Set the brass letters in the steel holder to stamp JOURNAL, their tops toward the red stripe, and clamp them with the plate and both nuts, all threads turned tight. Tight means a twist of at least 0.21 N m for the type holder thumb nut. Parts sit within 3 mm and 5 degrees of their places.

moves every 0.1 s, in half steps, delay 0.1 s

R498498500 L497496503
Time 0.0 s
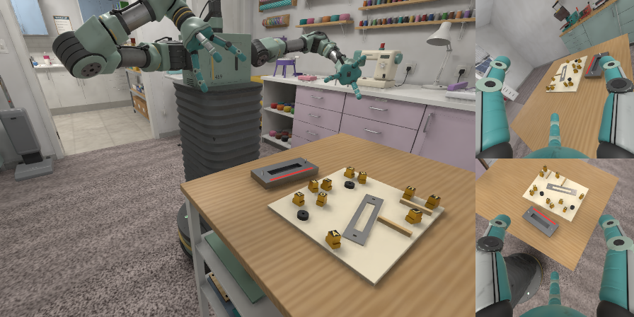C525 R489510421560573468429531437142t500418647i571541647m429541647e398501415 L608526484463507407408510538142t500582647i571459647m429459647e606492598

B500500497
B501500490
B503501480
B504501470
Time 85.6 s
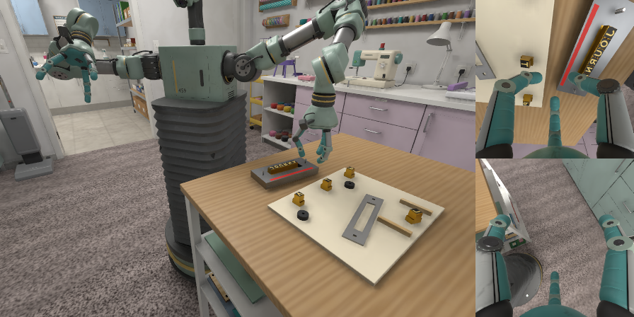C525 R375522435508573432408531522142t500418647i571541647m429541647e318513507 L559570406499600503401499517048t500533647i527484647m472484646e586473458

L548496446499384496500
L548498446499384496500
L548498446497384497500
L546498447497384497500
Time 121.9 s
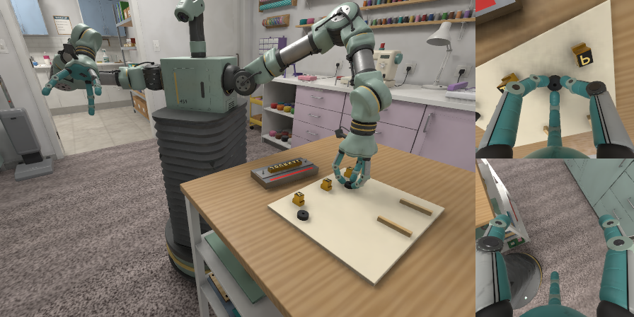C525 R375533435508573432408531522142t500418647i571541647m429541647e318524506 L583586396500600501574500567021t500518647i516491647m483490647e582483450

Lt500497498i496502497m504503497
Lt500494497i493504495m507504495
hold
Lt500495498i493504497m507503497
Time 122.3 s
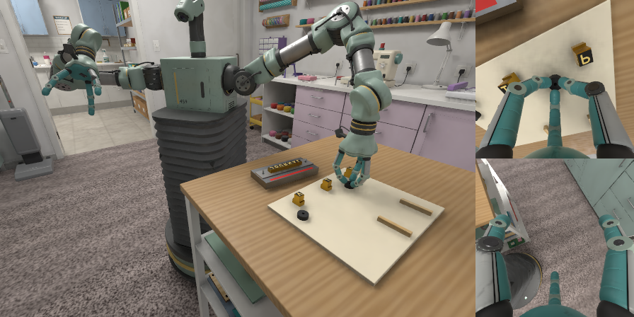C525 R375533435508573432408531522142t500418647i571541647m429541647e318524506 L583586396500600501574500567013t500514645i513493645m487493645e582483451

Lt500495498m507504497
Lt500494497i491505496m508505496
Lt500493497i490505495m509505495
Lt500492497i489506495m510506495
L500496502t500491496i488506494m511507494
L500484502m512507494
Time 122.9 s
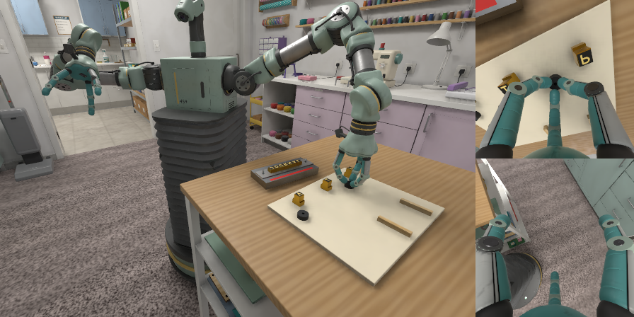C525 R375533435508573432408531522142t500418647i571541647m429541647e318524506 L583586396500600501574500567013t500514645i513493646m487492645e582483451

L499466504
L491440514498496498500
L478428529498494498500
L457440555500488500500
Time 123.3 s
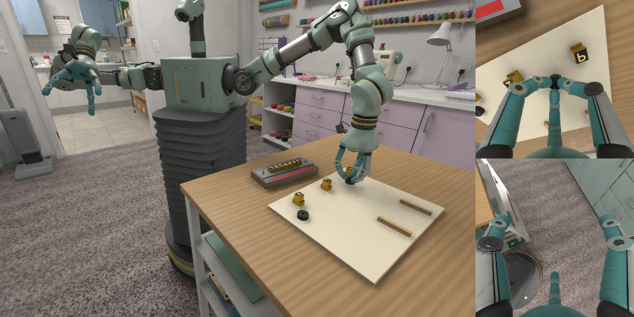C525 R375533435508573432408531522142t500418647i571541647m429541647e318524506 L582581397500600500574500568013t500514646i513493646m487492646e581479453

L440466579500486500500
L428486592500482500500
L427494594500482500500
L428498592500482502500
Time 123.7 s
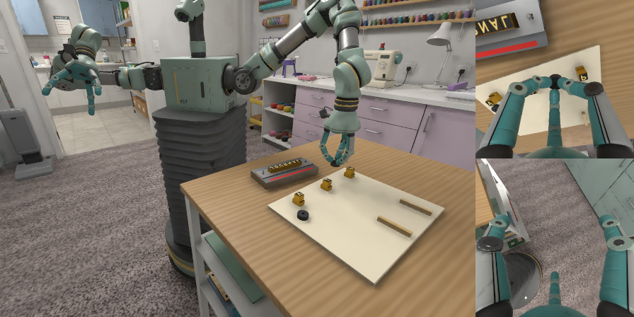C525 R375533435508573432408531522142t500418647i571541647m429541647e318524506 L572574409501600500567500574013t500514646i513493646m487492646e575467462

L435502586500484502500e471462525
L449508567500486502500e476476511
L465512547e483486496
L483514524502496502500e491498486
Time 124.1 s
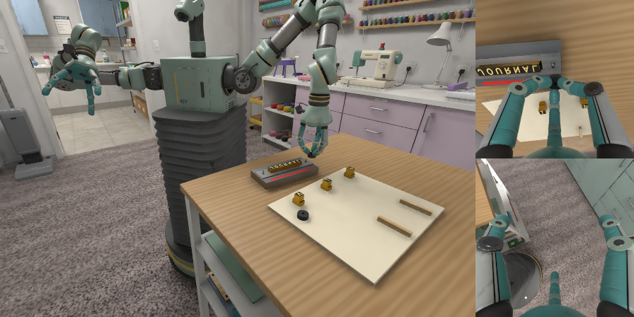C525 R375533435508573432408531522142t500418647i571541647m429541647e318524506 L560574424500600499559500581013t500514646i513493646m487492646e569459467

L494512511e497502486
Le502506489
L500502502
hold
